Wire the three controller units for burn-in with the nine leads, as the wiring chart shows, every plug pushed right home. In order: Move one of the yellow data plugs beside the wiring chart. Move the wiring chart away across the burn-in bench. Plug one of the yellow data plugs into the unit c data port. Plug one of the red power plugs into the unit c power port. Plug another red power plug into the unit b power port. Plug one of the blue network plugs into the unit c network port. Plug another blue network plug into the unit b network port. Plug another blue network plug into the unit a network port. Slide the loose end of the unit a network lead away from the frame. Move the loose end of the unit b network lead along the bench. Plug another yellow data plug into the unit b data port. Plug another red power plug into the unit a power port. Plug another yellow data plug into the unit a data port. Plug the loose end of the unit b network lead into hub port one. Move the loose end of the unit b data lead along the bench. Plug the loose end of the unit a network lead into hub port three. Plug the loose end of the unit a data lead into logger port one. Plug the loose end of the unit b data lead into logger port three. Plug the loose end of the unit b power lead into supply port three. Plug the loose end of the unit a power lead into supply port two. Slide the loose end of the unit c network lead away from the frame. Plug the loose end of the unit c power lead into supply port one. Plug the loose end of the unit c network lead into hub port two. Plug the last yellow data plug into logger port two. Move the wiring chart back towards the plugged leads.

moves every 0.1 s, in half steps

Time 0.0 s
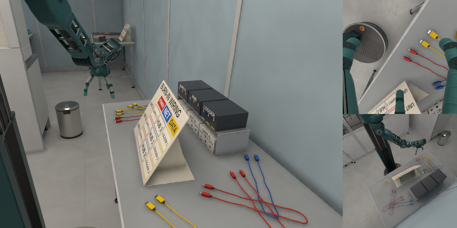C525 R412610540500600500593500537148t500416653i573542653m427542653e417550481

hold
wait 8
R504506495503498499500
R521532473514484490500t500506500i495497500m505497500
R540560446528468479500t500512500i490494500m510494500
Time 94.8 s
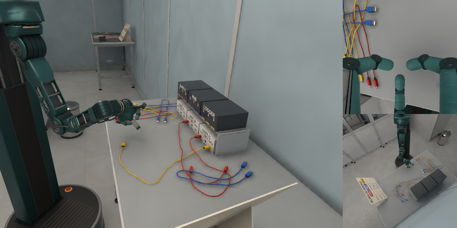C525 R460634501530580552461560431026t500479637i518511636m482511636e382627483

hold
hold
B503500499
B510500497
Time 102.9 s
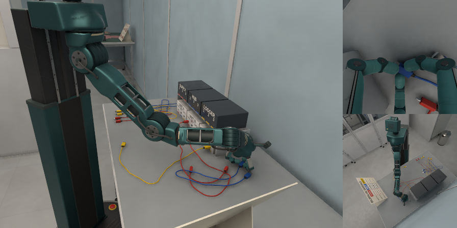C525 R578649448527592528436539434013t500489633i515509637m486508637e488606439

R495508511500512500500m516492488
Rt500504498i484492488m516492488
R498508504i484492488m516492488
Ri484492488m516492488
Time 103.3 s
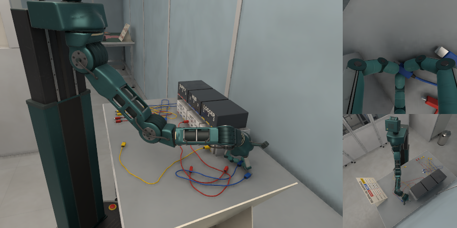C525 R578650449529592526432539438013t500489634i515509637m486508637e486608441

Ri484492488m516493488
Ri484492488m516493488
Ri484492488m516493488
Rt500503498i486494491m514494491
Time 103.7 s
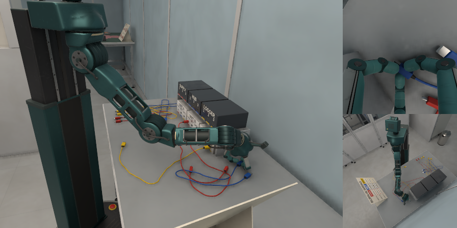C525 R578650449528592526432539437013t500489634i515509637m486508636e486608441

Rt500501499i494497497m506498497
Rt500499500i500500501m500500501
Ri501501500m499501500
Rt500498500i502501500m498501500
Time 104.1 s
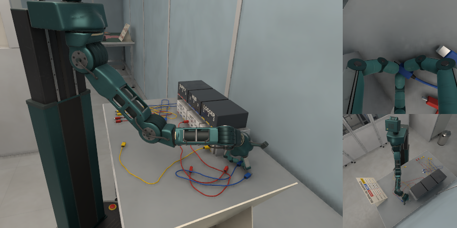C525 R577650449528592526432539437014t500489634i515509637m486508637e486608441

Rt500497500i503501499m497502499
Rt500493501i505503500m496503500
Rt500493501i503502500m497501500
Rt500494501i501501500
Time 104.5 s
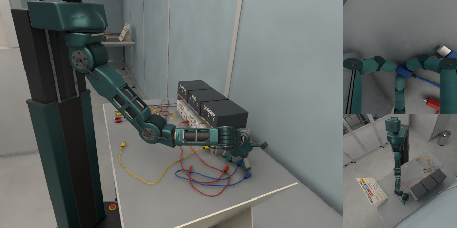C525 R577651450528592526432539438024t500483635i519511637m482511637e486608441

Rt500497501
R499498498t500498501
R497492495
R492482491
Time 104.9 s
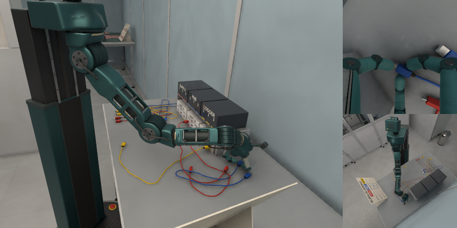C525 R577650449528592526432539438026t500479636i519511637m482511637e486609441

R487472487
R484466487
R489476491
R495490496
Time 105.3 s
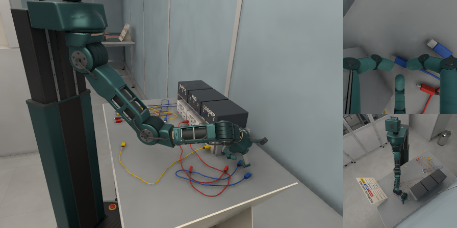C525 R575644447529592526432539438026t500479636i519511637m482511637e484610440

hold
hold
R499466477507494493500
R497434452516488485500
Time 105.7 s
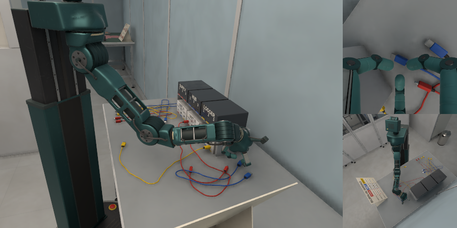C525 R574640444531590530435543437026t500479636i519511637m482511637e484609439

R499440429523490477500
R500478423525496476500
R499526426518512483500
R501556440506524491500
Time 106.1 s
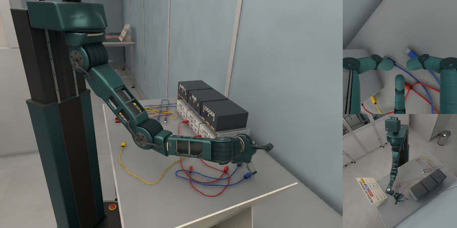C525 R575638429543580541441560446026t500479636i519511637m482511637e483606428

R500548467501520497500
R498520487
hold
hold
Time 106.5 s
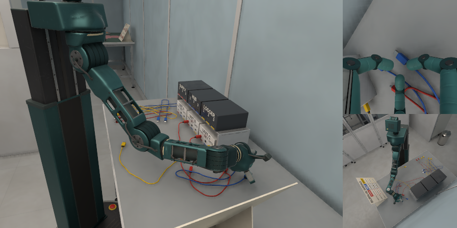C525 R575642426547580538438560449026t500479636i519511637m482511637e480609428

R504518502500498500500
R508534504500496500500
R511534509
R515522512
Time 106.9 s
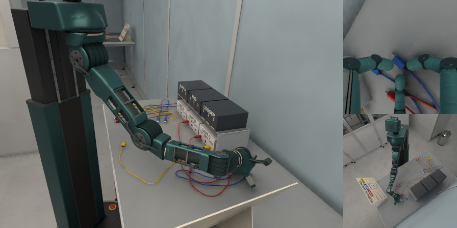C525 R576648427546580539439560448026t500479636i519511637m482511637e481607427

R513516513
R510512508
R505506504
Ri499500500
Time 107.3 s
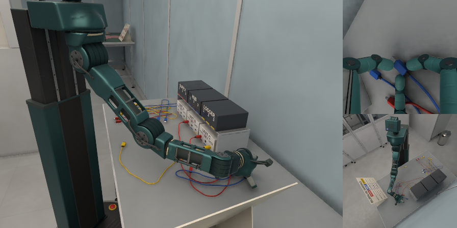C525 R578650429546580539439560448026t500479636i519511636m482511637e483606428

R501504502
Rt500503500i498499500m502499500
Rt500505500i496498500m504497500
hold
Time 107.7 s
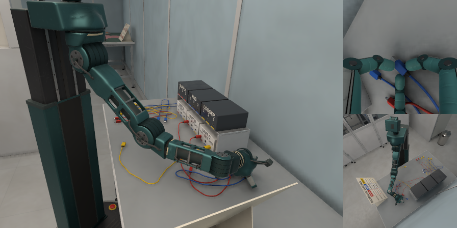C525 R578650429546580539439560448021t500482636i517510636m483510637e483606428

Rt500504500i496498500m504497500
Rt500504500i496498500m505497500
Ri496498500m502499500
Rt500504500i500500499m500500499
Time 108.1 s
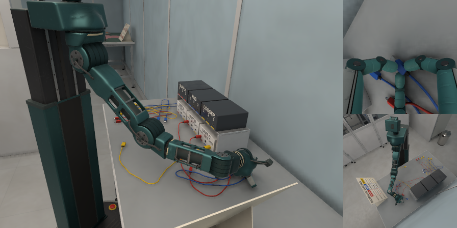C525 R578650429546580539439560448015t500487636i515509638m486508638e483606428

Rt500504500i500500499m500500499
Rt500504500
Rt500504500
Rt500499500
Rt500502498i495497497m505497497
hold
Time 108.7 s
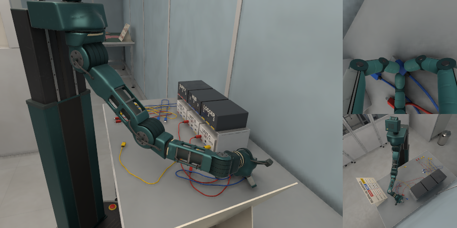C525 R578650429546580539439560448013t500490636i515509636m485508637e483606428

Rt500503498m506497497
Ri494496496m506496496
Rt500502499i493496496m507496496
R500502500t500502499i492496495m508496495
R500498500m509495494
R493476497t500502499i491495494
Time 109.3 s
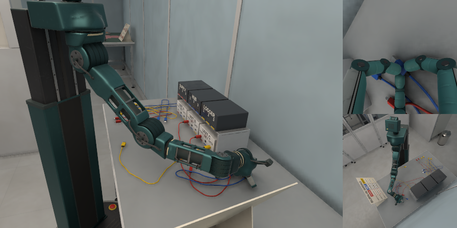C525 R578650429546580539439560448010t500493634i515509636m486508637e483606428

R481450493t500502499i490494494m510494493
R444440477500502500500i489494492m511494492
R406444464t500502499i488494492m512494492
R385450456500502500500t500502499i488493491m513493491
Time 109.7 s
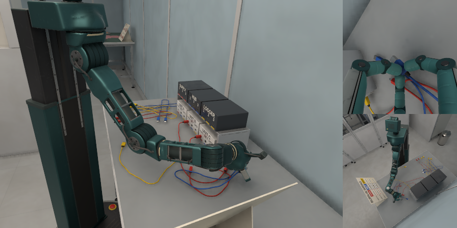C525 R568639424546580538438560449010t500494633i515509637m486508637e475613428

R381452458502502499500i487493490m513493490
R381460473503502501500t500502499i486493490m514493489
R379468494t500502499i485492489m515492488
R376476519501500502500i485492488m516492488
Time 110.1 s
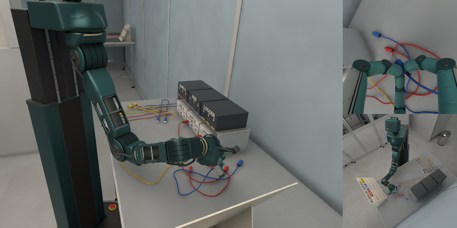C525 R543630419548580538438561450009t500496632i515509637m486508637e460622429

R375484539t500502499i484492487m516492487
R376488548i483492487m517492487
R377492550i483492487m517492486
R385496559t500501500i483492487m517492486
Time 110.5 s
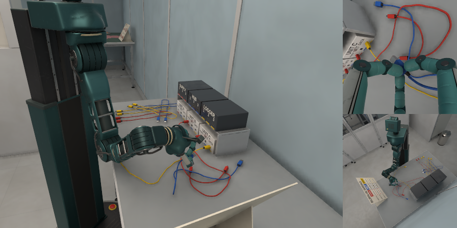C525 R517627427548580537438561451008t500496632i515509637m486508637e444629439

R403502574501496502500i483492487m517492486
R441516596501492502500t500501501i483492487m517492486
R478530615501488502500i483492487m517492486
R503536618503490498500i483492486m518492486
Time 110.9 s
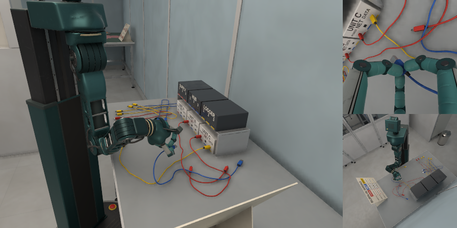C525 R504630446546580539439560448008t500496632i515509637m486508637e431633455

R517530599506496494500i482492486m518493486
R539504534512514482500i482493486m518493486
R558482476518532473500t500500501i482493486m518493486
R566482473513544484500i482493486m518493486
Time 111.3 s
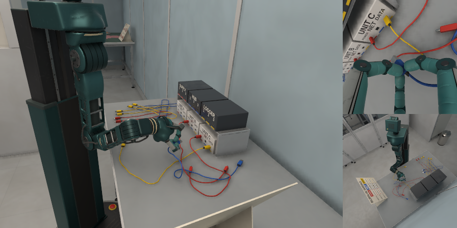C525 R511631456557571540442570458008t500496633i515509637m486508637e423633462

R564500510506546501500i482493486m518493486
R557522558498536511500i482493486m518493486
R552540590493522514500t500500501i482493486m518494486
R551550603491514515500i482494486m518494486
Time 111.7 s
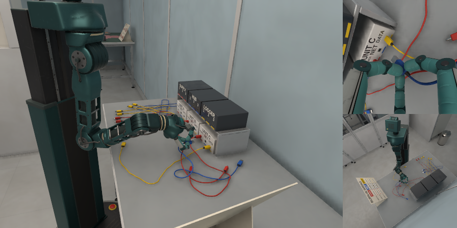C525 R523636464561575525430566474008t500496633i515509637m486508637e418632460

R553552599492510513500t500500501i482494486m518494485
R551544574496506508500i482494486m518494486
R545532542i482494486m518494486
R528518517t500499502i482494486m518494486
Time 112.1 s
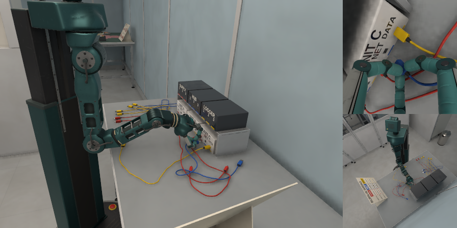C525 R533645479557580519424560475008t500496633i515509637m486508637e426633457

Ri482494486m518494486
R501500502t500505496i484491488m516491488
Rt500506495
hold
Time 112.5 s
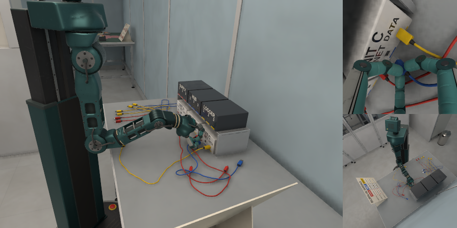C525 R535645480557580520424560475007t500498631i515509637m486508637e427633457

R500500500502500492500t500504498i483490488m517490488
R499498498503500483500
R497498499506502480500m517490487
R497498499506502480500
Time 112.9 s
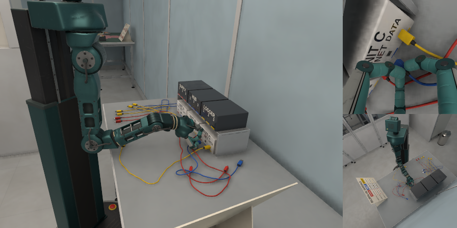C525 R535645480564574521430568477006t500501630i515509638m486508638e422633457

R497500499505502485500i482490486m518490486
Rt500501500
hold
hold
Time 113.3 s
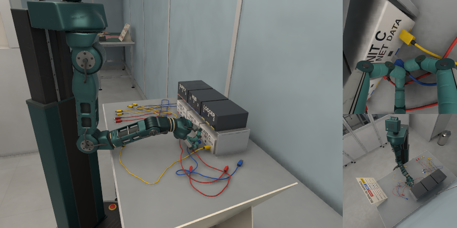C525 R534645480569569522435572479006t500501630i515509638m486508638e419633457

R509500503500498507500
R518500505499498513500t500502500
R519500504498500511500
R512502504
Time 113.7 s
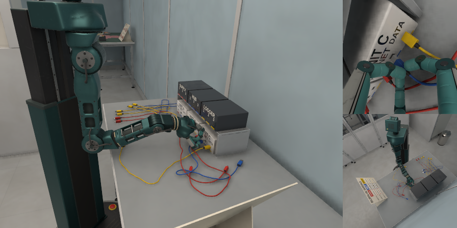C525 R537645481565573522430568477007t500502629i515509638m486508638e424633457

R509500503i481489486
R507498503
R506498501m518489486
R504500502m519489485
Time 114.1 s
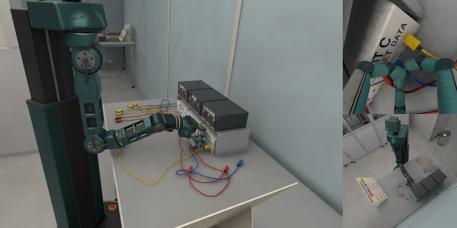C525 R538645481564574522430568477007t500502630i515509638m486508638e426633457

hold
Rt500501500
Rt500504498i478487482m522487482
R507498503t500510492i470483470m529483469
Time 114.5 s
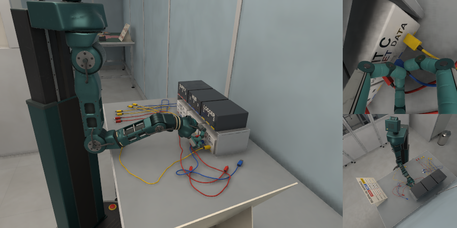C525 R538645481564574522430568477008t500503630i515509639m486508639e426633457

R512498504t500512489i467481463m532481463
R516498506t500509492m533481462
R518498505t500503499
R518496505t500500504
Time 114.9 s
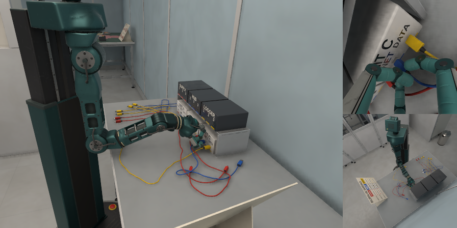C525 R540645482564574521430567477015t500515620i515509638m486508638e428633458

Rt500499504
R501504502500500500500t500500501
Rt500500498
hold
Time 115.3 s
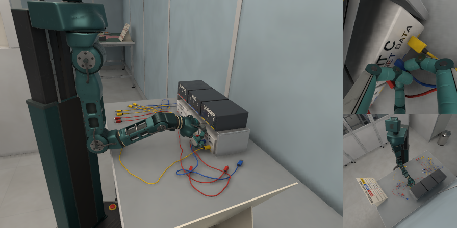C525 R540645482564574522430567477015t500514623i515509639m486508639e428633458

Rt500500499
Rt500500501i466480462
R499502498
R502502499
R506500501
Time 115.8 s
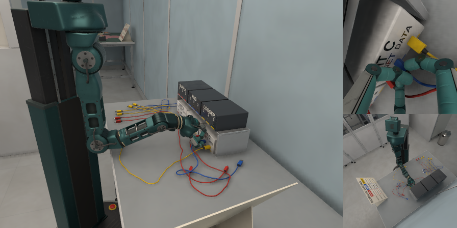C525 R540645482564574522430568477015t500514623i515509639m486508639e428633458

R509500503t500500499
R515500505
R520498506
R522498507
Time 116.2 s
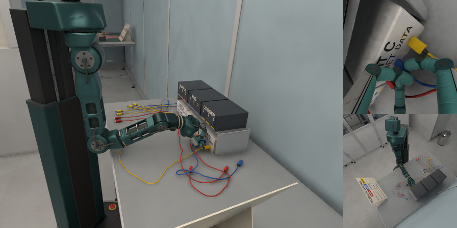C525 R541645482563575521429567477015t500514622i515509639m486508639e430633458

R523498506t500500501
hold
hold
hold
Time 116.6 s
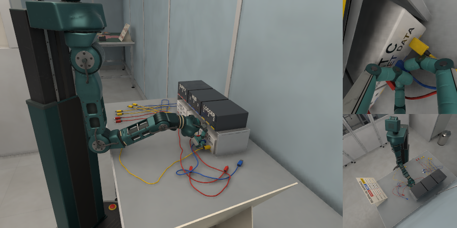C525 R541645482563575521429567477015t500514623i515509639m486508639e431633458

Rt500500499
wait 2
R515498505
Rt500500501m533481463
hold
R515498505t500499502i468481465m531482466
R512498504t500497503i471483471m528484472
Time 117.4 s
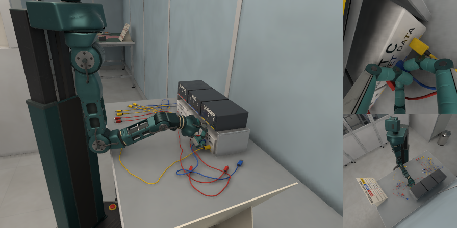C525 R542645482563575521429567477014t500514623i515508639m487508638e431633458

R508500502t500494505i474485477m525486478
R506500501t500492506i478487482m521488483
R503502501t500491507i483490488m516491488
R499502498t500490508i487493492m512493492
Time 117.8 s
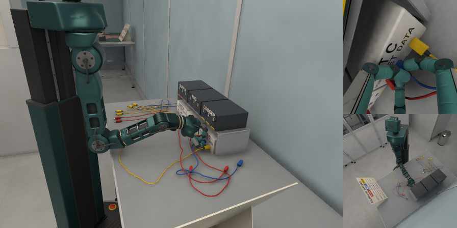C525 R541645482564574522430567477010t500509626i514508639m487507639e430633458

R493504497t500490508i489494493m510494493
R491504497t500491507i490494493m509495494
R485502495i491495494
R481502493t500490505i494496494m506497494
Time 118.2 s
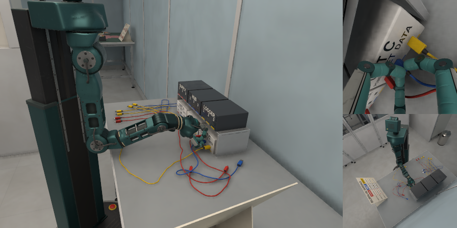C525 R540645482564573522430568477005t500500633i515508640m486508640e428633458

R478502493t500485504i499500496m500500496
R476498492t500481503i503502496m496502496
R478492493t500485501i505503499m494504499
R482490495i505503500
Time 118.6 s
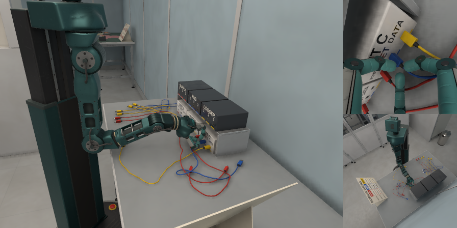C525 R536645480564574522430567477020t500481637i516509636m485509636e424633457

R485488495
R491492497
R496496498
hold
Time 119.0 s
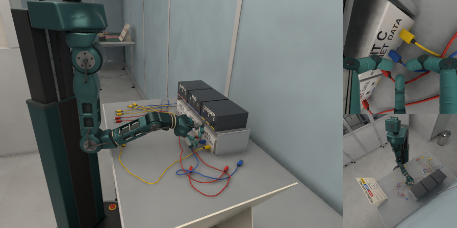C525 R534643480564574522430567477026t500479636i518510636m482511637e422633457

hold
R480478494
R463460488
R469468489
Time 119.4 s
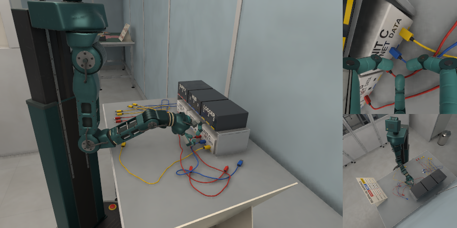C525 R530639478564574521430567477026t500478636i518511636m482511637e419633457

R488488496
hold
hold
hold
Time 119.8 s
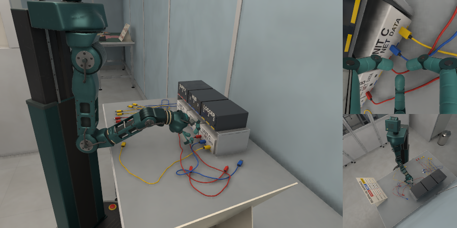C525 R528637478564574522430567477026t500478636i518511636m482511637e418633457

hold
B497500498
B488500492
B476500484
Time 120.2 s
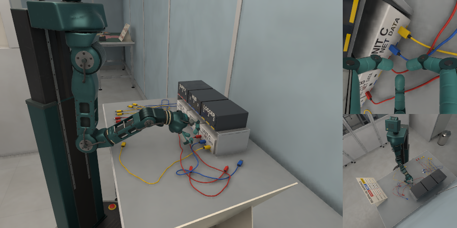C525 R527638477564574521429567478026t500478636i518511636m482511637e417633458

B463501476
R492496503 B452501469
B443502464
B437502460
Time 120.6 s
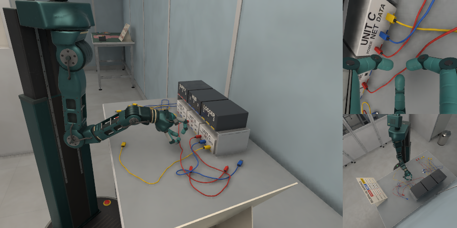C525 R511637477565574516428567484026t500478636i518511636m482511637e400633467

B434502458
R500500500 B433503457
B436503457
B440502462
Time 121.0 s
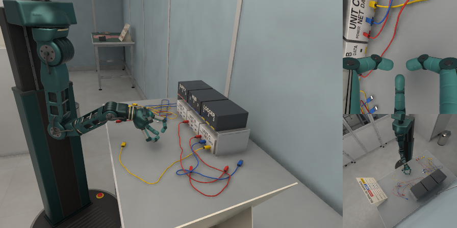C525 R489637479567574507427567493026t500478636i518511636m482511637e377633483

B448502468
B457501472
B469501480
R504502498 B481500489
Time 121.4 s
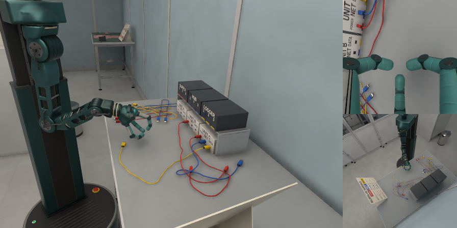C525 R473637483568574501426568499026t500478636i518511636m482511637e363633496

R504502498500500500500 B493500497
B500500505
B502500513
B501500521
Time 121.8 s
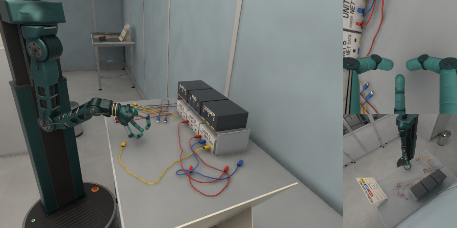C525 R473638485567574502426568498026t500478636i518511636m482511637e362632497

B500500529
R499498504 B500500536
B500500544
B500500551
